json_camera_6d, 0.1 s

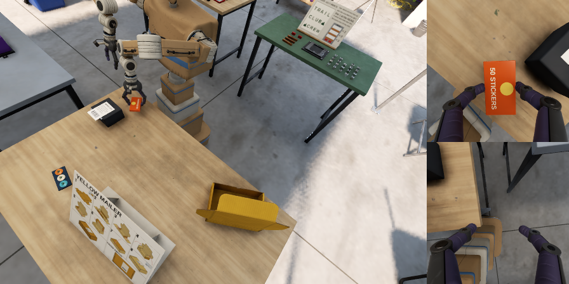R -613 -480 1167, -30 62 73, -65 -69 32, 77, tips 0 -47 146, 0 47 147. L -443 -222 1108, -12 69 72, -99 0 -16, 50, tips 0 38 146, 0 -29 146. Base. Camera 952, 15 -52 -84
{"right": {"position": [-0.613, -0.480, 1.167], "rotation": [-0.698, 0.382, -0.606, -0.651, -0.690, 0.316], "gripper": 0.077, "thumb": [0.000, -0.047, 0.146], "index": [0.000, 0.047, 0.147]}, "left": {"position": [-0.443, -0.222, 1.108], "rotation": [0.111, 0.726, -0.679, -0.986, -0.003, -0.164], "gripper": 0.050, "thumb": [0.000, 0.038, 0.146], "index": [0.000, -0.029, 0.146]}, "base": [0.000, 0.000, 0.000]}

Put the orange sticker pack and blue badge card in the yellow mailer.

{"right": {"position": [-0.613, -0.481, 1.167], "rotation": [-0.698, 0.381, -0.606, -0.651, -0.690, 0.316], "gripper": 0.077, "thumb": [0.000, -0.047, 0.146], "index": [0.000, 0.047, 0.147]}, "left": {"position": [-0.432, -0.231, 1.089], "rotation": [0.000, 0.726, -0.688, -0.990, -0.099, -0.103], "gripper": 0.035, "thumb": [0.000, 0.020, 0.142], "index": [0.000, -0.005, 0.139]}, "base": [0.000, 0.000, 0.000]}
